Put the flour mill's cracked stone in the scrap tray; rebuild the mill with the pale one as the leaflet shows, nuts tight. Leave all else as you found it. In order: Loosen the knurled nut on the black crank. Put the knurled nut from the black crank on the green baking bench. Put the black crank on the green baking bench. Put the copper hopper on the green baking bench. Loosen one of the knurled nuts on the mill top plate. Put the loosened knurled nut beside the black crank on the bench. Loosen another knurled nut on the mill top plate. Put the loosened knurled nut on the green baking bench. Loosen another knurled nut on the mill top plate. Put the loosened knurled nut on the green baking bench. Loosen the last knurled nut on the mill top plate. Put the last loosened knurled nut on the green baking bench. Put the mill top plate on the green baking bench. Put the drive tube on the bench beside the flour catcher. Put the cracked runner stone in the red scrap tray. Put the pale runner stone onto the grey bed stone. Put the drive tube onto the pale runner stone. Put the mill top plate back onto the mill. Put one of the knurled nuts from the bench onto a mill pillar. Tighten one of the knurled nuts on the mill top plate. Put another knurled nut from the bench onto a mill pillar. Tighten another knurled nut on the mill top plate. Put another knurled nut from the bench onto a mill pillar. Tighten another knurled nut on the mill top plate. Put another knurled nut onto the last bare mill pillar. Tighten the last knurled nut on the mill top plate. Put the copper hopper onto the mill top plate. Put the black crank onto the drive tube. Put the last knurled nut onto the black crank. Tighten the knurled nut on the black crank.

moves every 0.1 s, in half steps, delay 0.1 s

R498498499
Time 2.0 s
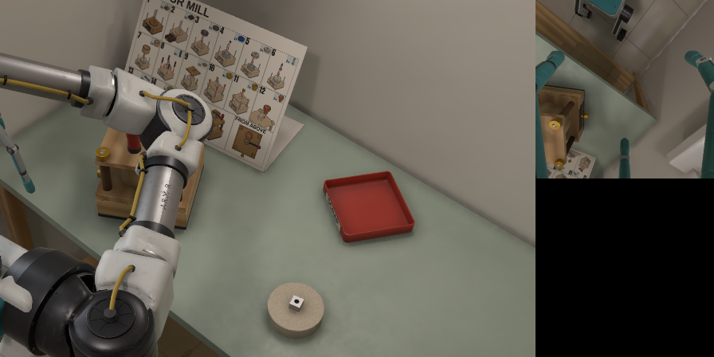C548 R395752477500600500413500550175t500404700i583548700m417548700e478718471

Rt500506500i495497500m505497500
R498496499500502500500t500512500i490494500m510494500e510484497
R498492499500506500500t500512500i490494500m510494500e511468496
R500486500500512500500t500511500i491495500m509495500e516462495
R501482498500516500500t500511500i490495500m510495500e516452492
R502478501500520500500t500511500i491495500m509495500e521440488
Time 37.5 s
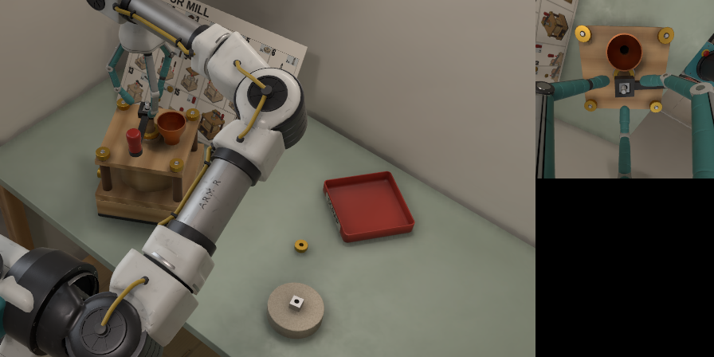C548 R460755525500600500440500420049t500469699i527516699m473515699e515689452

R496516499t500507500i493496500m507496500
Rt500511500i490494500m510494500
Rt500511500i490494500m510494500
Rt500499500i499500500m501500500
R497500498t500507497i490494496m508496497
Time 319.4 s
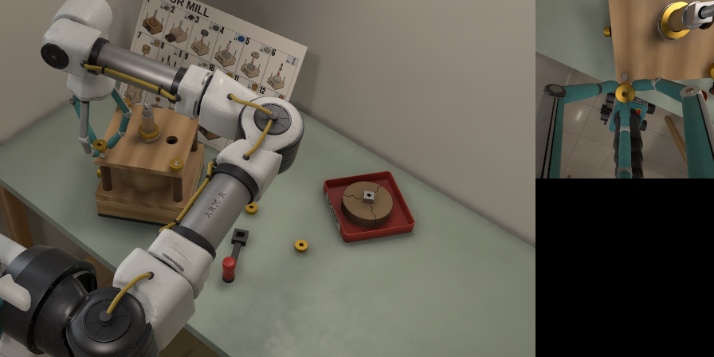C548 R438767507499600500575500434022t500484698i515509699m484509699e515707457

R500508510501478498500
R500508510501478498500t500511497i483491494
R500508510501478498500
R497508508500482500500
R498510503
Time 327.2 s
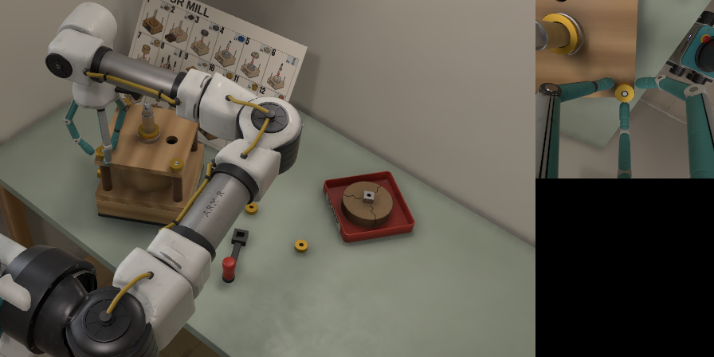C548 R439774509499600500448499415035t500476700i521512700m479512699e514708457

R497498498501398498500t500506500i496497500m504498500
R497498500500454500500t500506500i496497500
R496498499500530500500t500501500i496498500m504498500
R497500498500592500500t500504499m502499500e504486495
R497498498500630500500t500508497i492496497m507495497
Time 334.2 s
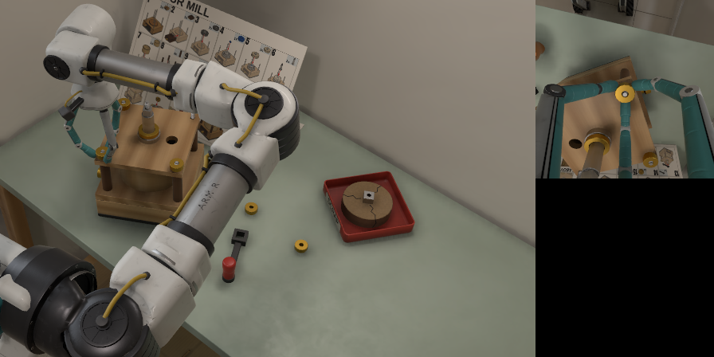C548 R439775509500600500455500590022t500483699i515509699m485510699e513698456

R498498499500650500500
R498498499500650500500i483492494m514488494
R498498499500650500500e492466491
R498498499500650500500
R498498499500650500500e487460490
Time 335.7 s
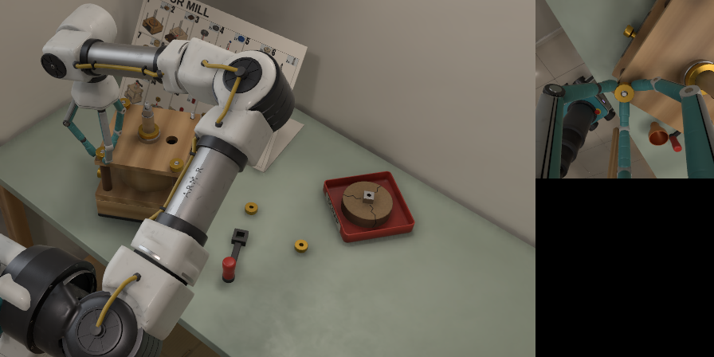C548 R439775510500600500600500491022t500482699i515508699m485508699e508682452

R497498498500476500500t500499500i501501500m499501500
R497498498500426500500t500499500i501501500m499501500
R498498499500382500500t500498500i502501500m498501500e514538511
R498498499500360500500
R498498499500354500500t500498499
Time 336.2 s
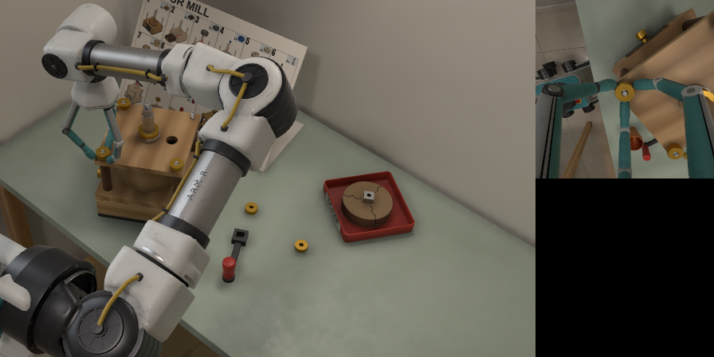C548 R439775509500600500594500535028t500479700i517511699m482510699e510685453

R496500499500352500500i502501500e514544511
R497500500500350500500t500499500m499500500
R497498500501350498500
R496498499501350498500e506536509
R496500499500350500500
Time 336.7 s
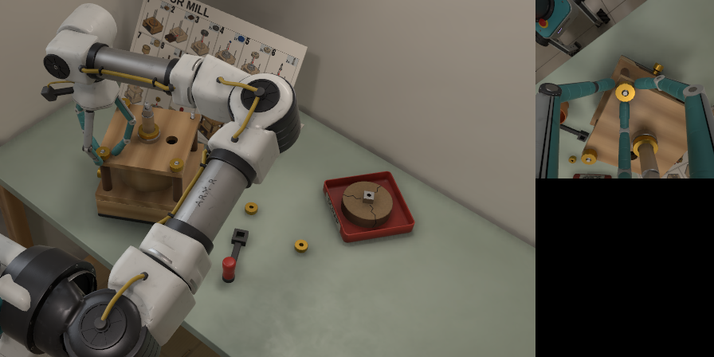C548 R439775509500600500510500600031t500478699i519511699m481511699e513694455

R497498500500350500500m499501500e506528505
R498500499500352500500t500499500
R498498499500352500500
R497500498501350498500e504528505
R496498499501350498500
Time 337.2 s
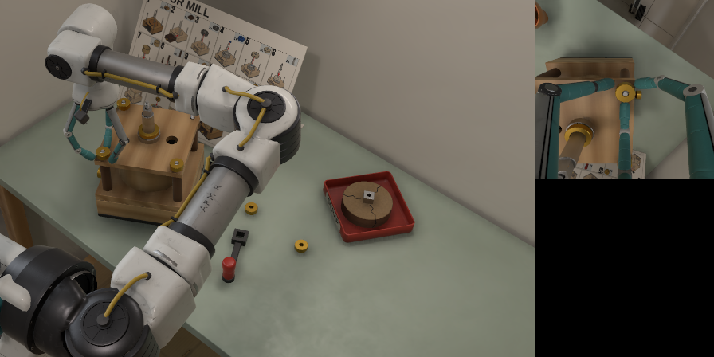C548 R439775509499600500415500552033t500477699i519511699m480511699e514701456

R496498499501350498500
R497498500500350500500
R497498500500350500500e502524504
R498500499500352500500
R497498498501352498500
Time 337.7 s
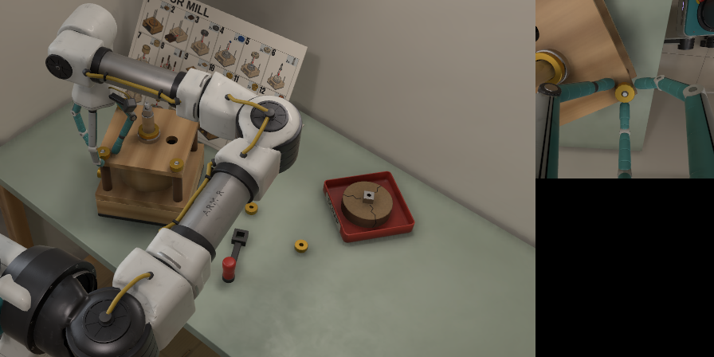C548 R439775509499600500416499446033t500477699i519511699m480511699e515707457

R497498498501350498500e500520503
R498500499501350498500
R497498500500376500500t500504500m503498500
R497500500500422500500i501498500
R497500500500490500500t500504500m503498500
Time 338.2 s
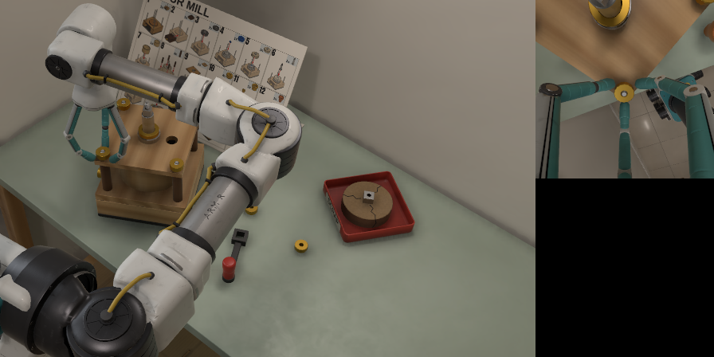C548 R439775509500600500504500400030t500479699i520512699m482510699e515711458

R497500498500558500500t500504500m503498500e502488497
R498500499500606500500t500499500m504498500
R498500499500628500500t500501500i499500500m501500500
R498500499500636500500t500508497i490495497m508495497
R498500499500636500500t500516495i482490494m516488493e500482497
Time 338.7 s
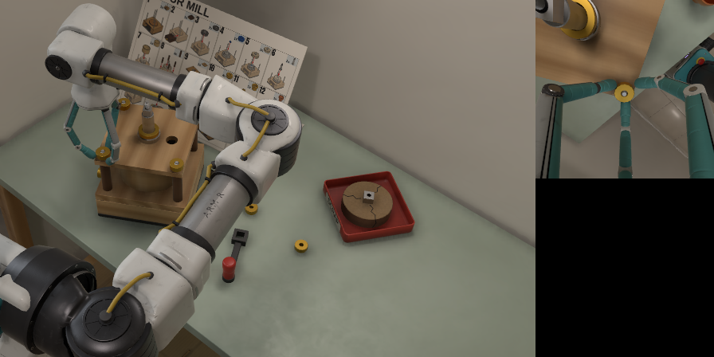C548 R439775509500600500453500412027t500481699i519511699m484510700e515709457

R498498499498638499500t500519493i478488491m522484490
R497498498498638499500
R497498498500638500500t500517494i481489492e497478498
R498498499500636500500m520481490
R497498498500636500500m519482491
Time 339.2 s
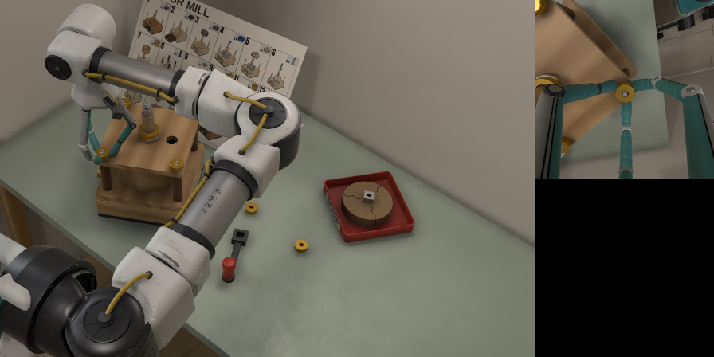C548 R439775510500600500400500495021t500483698i515508698m487511698e514705457

R498498499500638500500t500515495i483491493m516483492e498478496
R498498499500638500500t500516495i481491493m517482492
R498498499500638500500
R498498499500636500500t500517494i480490492m518481491e496474495
R498498499500638500500
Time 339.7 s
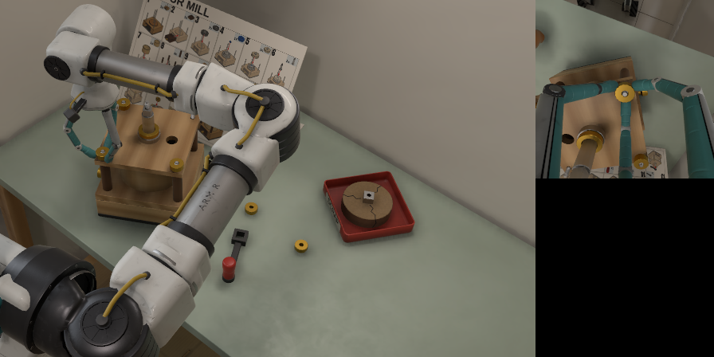C548 R439775509500600500444500583021t500483698i515509698m486510698e514700456

R498498499500638500500
R498498499500638500500e495470494
R498498499499636502500
R498498499500636500500m517480491
R498498499500638500500e490468493
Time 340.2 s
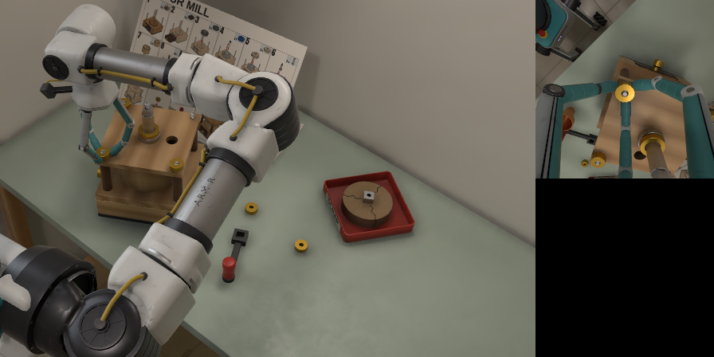C548 R439775509500600500542500591021t500483698i515509698m486510698e512693455

R498498499500638500500t500516495i482491493m514481492
R498498499500614500500t500517494i480490492m517480491
R498498499500570500500t500516495i482491493m515483492
Rt500518494i480489492m518482491
hold
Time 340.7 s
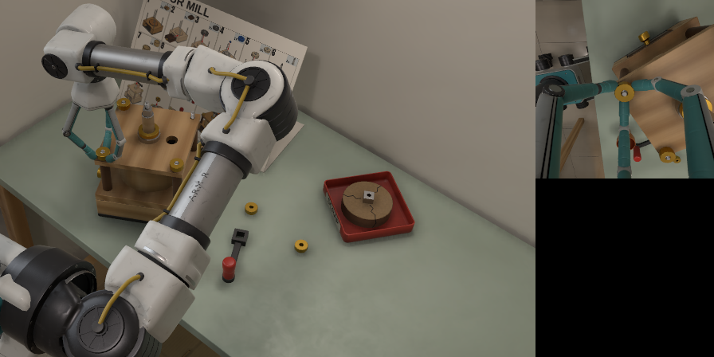C548 R439775509500600500595500533021t500482698i515509698m485508698e510687454

Rt500518494i481490492
hold
R497498498500502500500e500494497
R497498498500518500500
R497498498500538500500
R498498499500550500500
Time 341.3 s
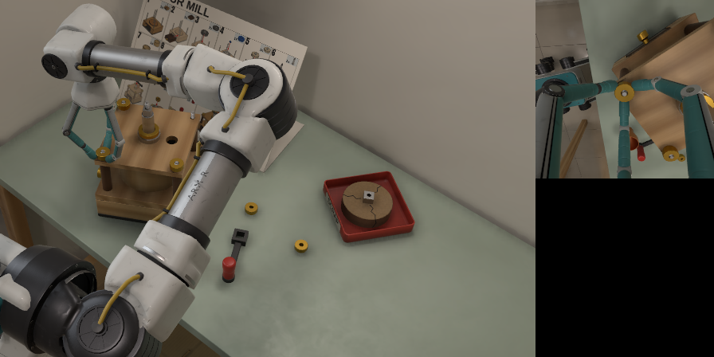C548 R439775509500600500596500528021t500482698i515508698m485508698e510686453

R498498499500556500500
R498498499500556500500
R497498498500554500500
R497498498500538500500
hold
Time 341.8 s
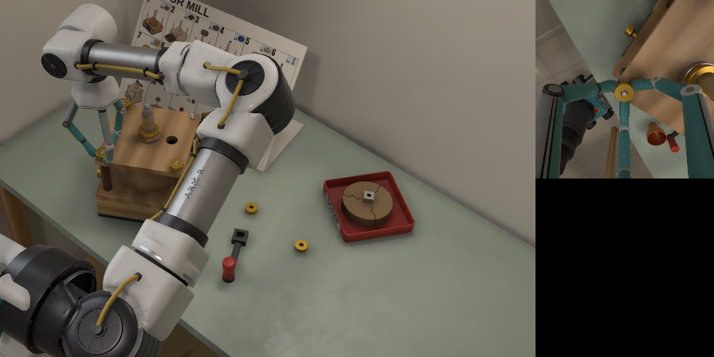C548 R439775509500600499599500490021t500482698i515508698m486508698e509683453

Ri480490492m516481491
R497498500
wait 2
R497498500501502498500t500509497i490495496m508490496
R498498499501496498500t500499500i500500501m501500500
R498498499502456501500i501501500m499500500e506510502
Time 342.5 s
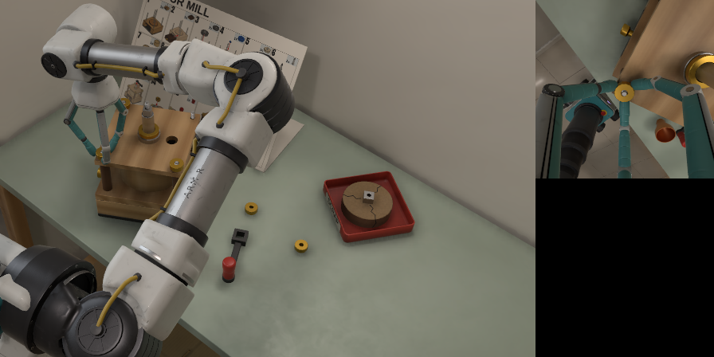C548 R439775509500600499598500481022t500482698i516507698m486508698e508682453

R497498500502408501500t500499500i501501500m499501500
R497500500500372500500t500499500i501500500m499500500
R496500499500358500500i501500500e516546512
R498498499500354500500
R498498499500354500500m500501500e512536507
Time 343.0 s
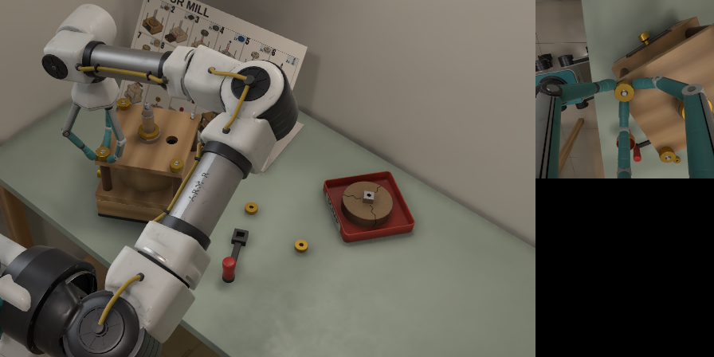C548 R439775509500600500590500544027t500479699i518509698m483508698e510688454

R498498499500354500500
R496500499500354500500
R496500499500352500500
R497500498500360500500t500501501i499501501m501500501e504532508
R498498499501400498500t500503501i497500501m502500501
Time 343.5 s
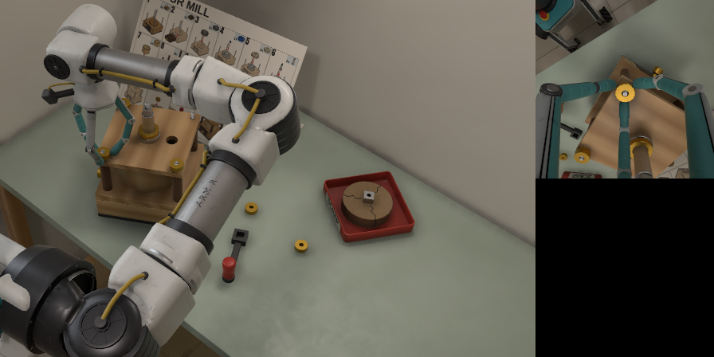C548 R439775509500600500501500600028t500479699i518509698m483509698e513696455

R497498498501446498500t500504500m499502501
R496500499t500501500i499500500m500502501
Rt500505498i493496497m507498498
Rt500512496i484490494m517492494
R497500500500504500500t500519493i477486490m525487490
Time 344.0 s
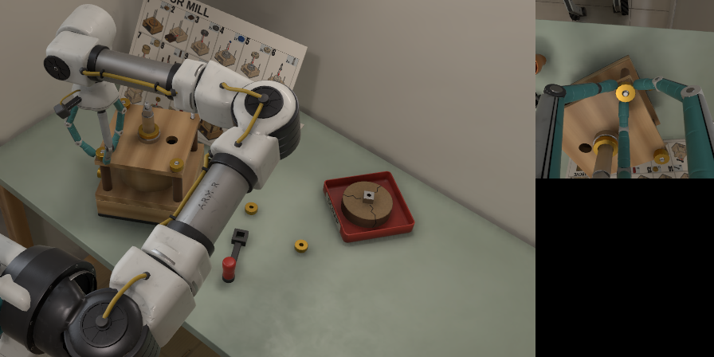C548 R439775509500600500458500591025t500482699i517510699m483508699e513698456

R497498500500526500500m523487491
R497498500500550500500
R497498500500568500500
R496498499500576500500i476490491m520485491
R496498499500578500500e495480496
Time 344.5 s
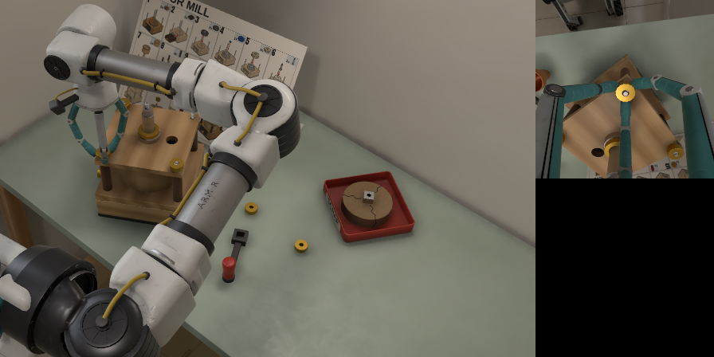C548 R439775509500600500480500598021t500484698i517506699m487510698e513697456

R496498499500574500500i474493491m518483491
R496498499500552500500i473494491m517482491
R496498499500528500500i472496491m516479491
Ri472498491
R499498502i472499491m520481490
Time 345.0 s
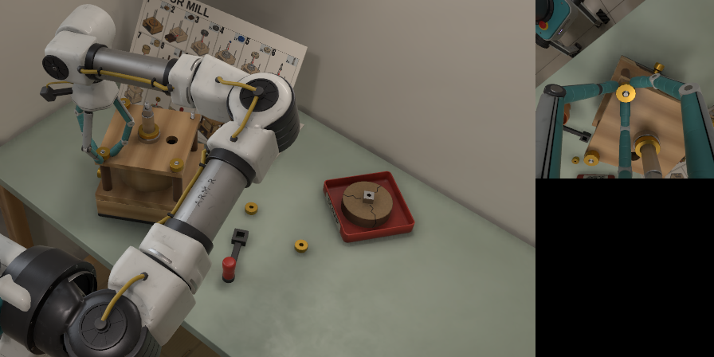C548 R439775509500600500525500597021t500484698i517504699m485509698e512694455

hold
Rt500516495i471500491
Rt500508497i487498496m511491496
Rt500500499i500500501m501500500
Rt500499500i501500500m499501500
Rt500499500i501501500m498501500
Rt500499500i501502499m498501500
hold
R498486499t500495500i504504500m496503500
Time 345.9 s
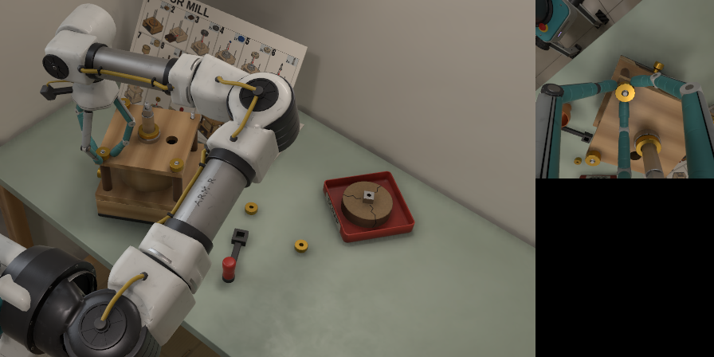C548 R439775509500600500526500597027t500481698i520505699m482509699e512694455

R498462499500498500500t500493501i503505501m495503501
R498428499500488500500i502505501
R501396498500472500500i500504501m498502501
R517374500500456500500
R543366502500444500500m500501500e515460474
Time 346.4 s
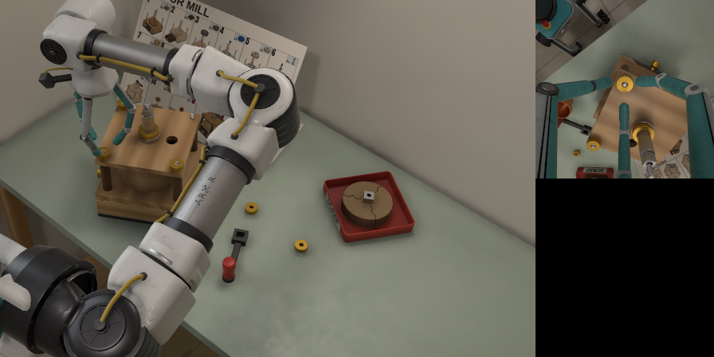C548 R439765510500600500520500598039t500474699i523512700m477512700e512690454

R580386503500438500500e539472462
R618428506500438500500
R642474507498438499500
R654512508498436499500
R656534509500436497500
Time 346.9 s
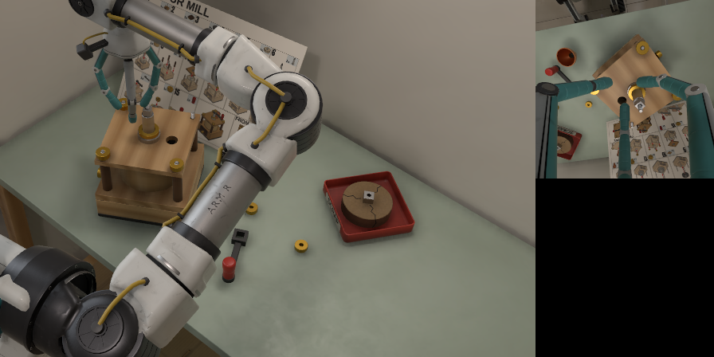C548 R458745511499600500476499597039t500474699i522513700m477513700e522686445

R654546508500436497500e576560452
R651552508500436497500e567554450
R647560508501436498500
R635578506501436498500
R621600506501436498500
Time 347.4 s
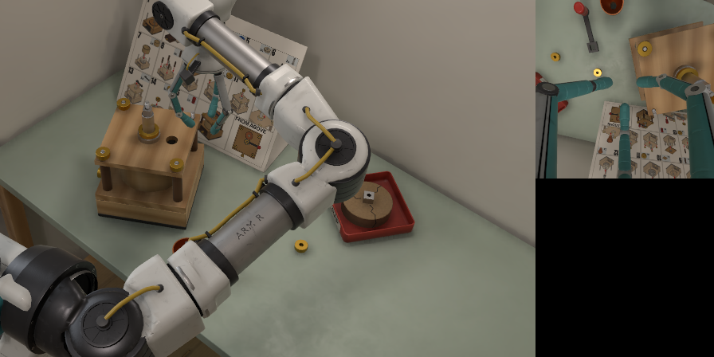C548 R492754513499600500434499575039t500474699i522513700m477513700e538698435

R598620506500436497500
R572636504500436497500e529576474
R543644502501438498500e520574483
R520644500501442498500e513572490
R506630499501448498500e506568495
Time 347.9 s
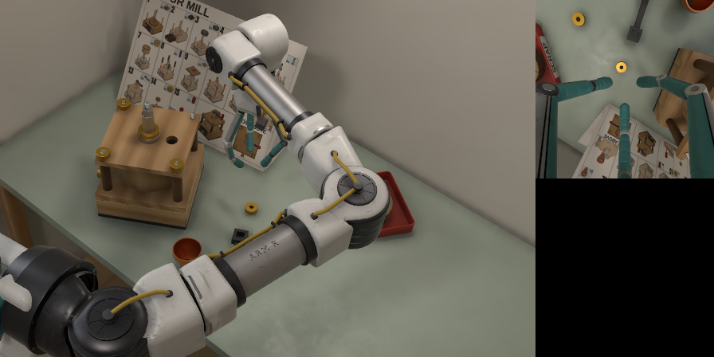C548 R513781514499600500407500536039t500474699i522513700m477513700e546715428

R500614497501456498500e502560497
R498592499501464498500e500548500
R498570499501472498500
R496546499500482500500
R497524498500490500500
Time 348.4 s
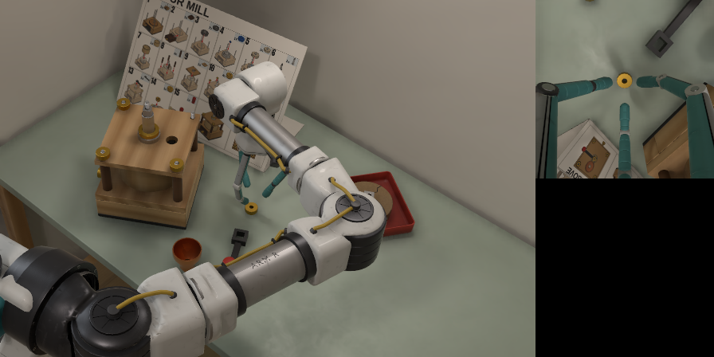C548 R514805514500600500400500504039t500474699i522513700m477513700e547726428

hold
hold
hold
R500518500
R500538500
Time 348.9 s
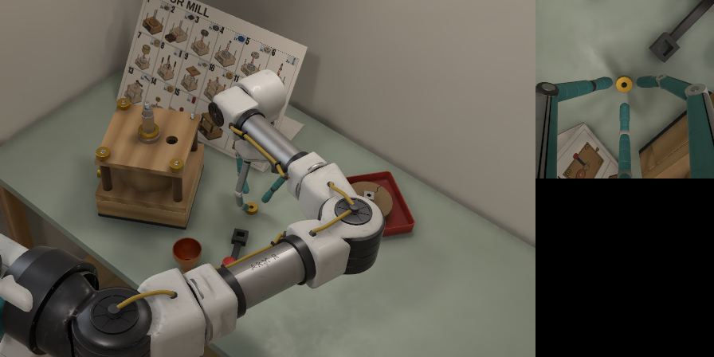C548 R514808514500600500400500500039t500474699i522513700m477513700e546728428

R500548500
R497542500t500502500i497498500m503498500
R496524499t500508500i495497500m505497500
Rt500509500i495497500
R498502499t500504500i495497500m505497500
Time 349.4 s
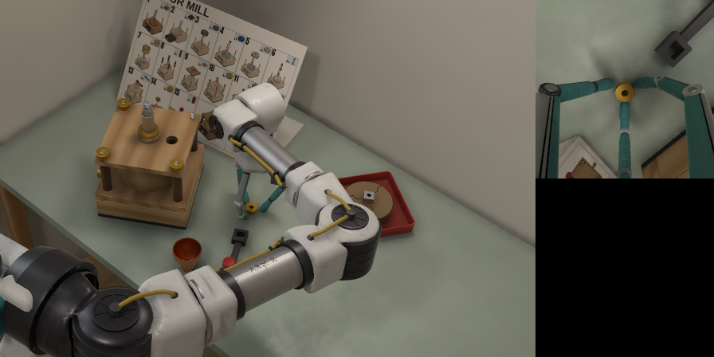C548 R514817514500600499400500500030t500479699i519510700m481511700e546732428

Rt500501500i497499499m503499499
Rt500505498i491495497m509495497
Rt500511496i485492494m515492494
Rt500513495i482490493m518490493
hold
Rt500511497m517490494
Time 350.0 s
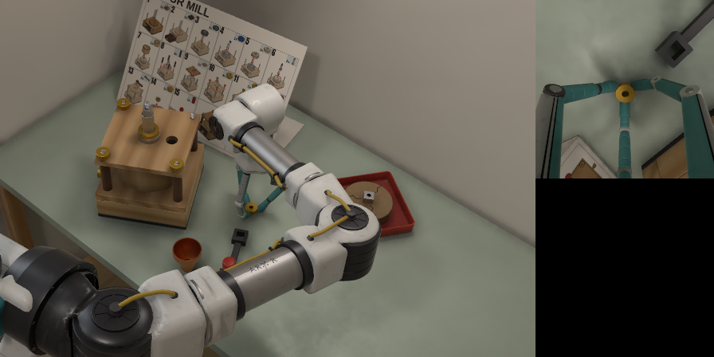C548 R514817514500600500400500500022t500484698i515509699m484509699e546733428

R497494500500498500500
R497478500500486500500
R497454500501472498500
R498420499501452498500e505458496
R496394499500434500500e504444498
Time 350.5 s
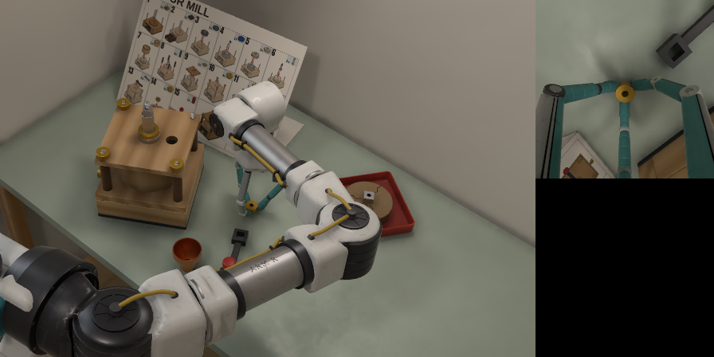C548 R514814514500600500400500493022t500483698i515508699m484509699e546731428

R489366504500416500500e499432504
R479352512500404500500e491430516
R459348524500396500500e476430532
R440354537500394500500e459434552
R415374554498392499500e438442569
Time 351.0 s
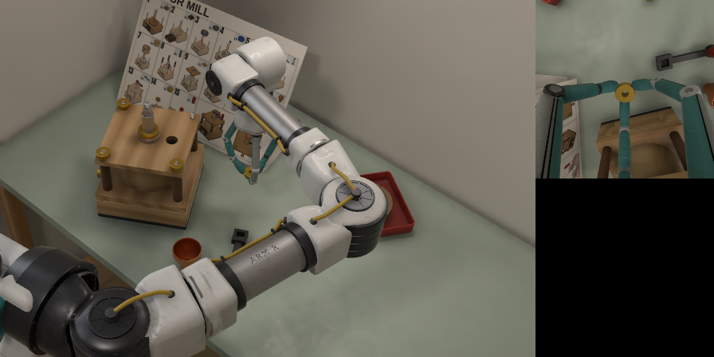C548 R512787516500600501423500436022t500483698i515508699m484509699e545717430

R398396566498394499500e421456586
R389422572498400499500e410464587
R390444573500408500500e406478585
R402464564500420500500m518492494e414484568
R416482552502434501500
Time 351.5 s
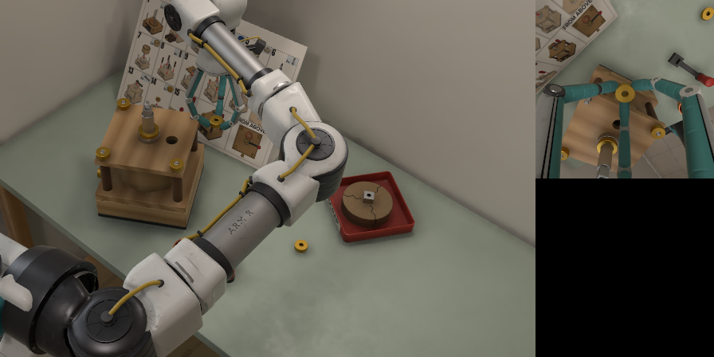C548 R491766530500600499489499401022t500483698i515508699m484509699e529707447

R441500538502448501500
R462512524503462500500
R479514512501478498500
hold
hold
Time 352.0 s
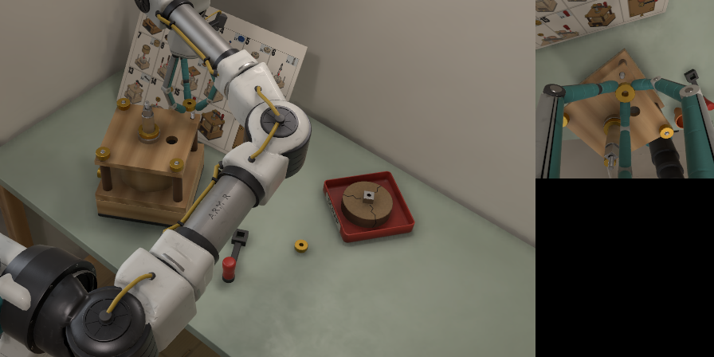C548 R479766538500600500527500404022t500483698i515508699m485509699e518707455

R497498498502500501500
hold
R498498499i482491494m517490494
R499500502500496500500
R499502504500490500500
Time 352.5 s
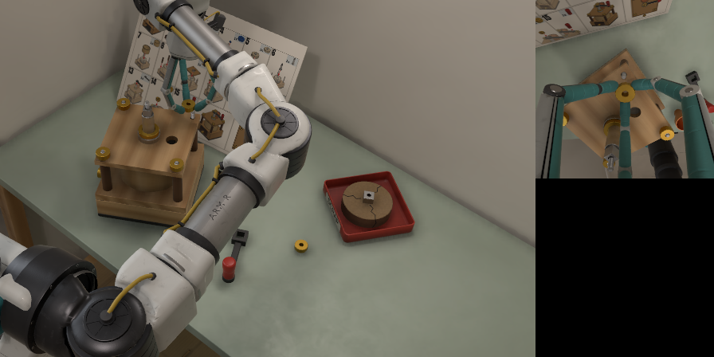C548 R479766538500600500528500404022t500483698i515508699m485509699e518708455

R501506506500486500500
R502508507500482500500
R502508507500482500500
R502508507501482498500
R502506507501482498500
